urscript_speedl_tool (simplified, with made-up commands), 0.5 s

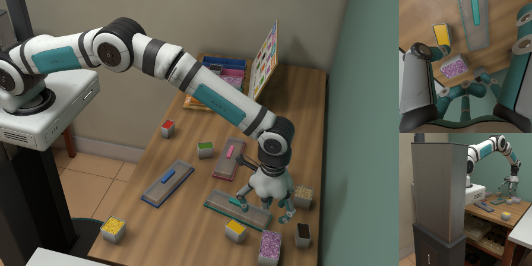R 194 834 697, 5 100 -1, 99 -5 -13, 79, tips 0 -57 146, 110 -36 130, 25 35 146, -25 35 147, 20 7 94. Base. Camera 954, 1 64 77, 100 -2 0

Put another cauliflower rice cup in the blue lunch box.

speedl(in_tool([-0.103, 0.034, 0.064, 0.00, -0.01, 0.21]), a=5)
rq_move(126)
set_thumb([0.000, 0.000, 0.000])
set_index([0.000, 0.000, 0.000])
set_middle([0.000, 0.000, 0.000])
set_ring([0.000, 0.000, 0.000])
set_little([0.000, 0.000, 0.000])
set_base([0.000, 0.000, 0.000])
